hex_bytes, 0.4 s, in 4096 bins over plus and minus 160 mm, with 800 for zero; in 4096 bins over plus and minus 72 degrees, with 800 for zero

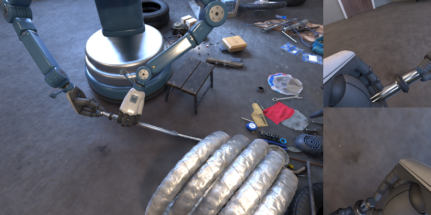R -360 841 683, 94 31 -17, -32 94 -5, 7, tips 22 46 176, 22 87 178, 10 62 96, -14 59 86, -30 57 78. L -238 868 655, -37 93 0, 17 7 98, 23, tips 21 -44 177, 29 -89 178, 6 -88 178, -18 -88 173, -40 -87 155. Camera 1002, -2 77 64, 100 3 0

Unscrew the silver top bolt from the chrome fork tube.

81A8147FB80C844346FB57FA7FB7FB8007F97F980180B7DD80180A7E57F980E7E0802800801800800800F0E800800800800800800800800800800800800800800800
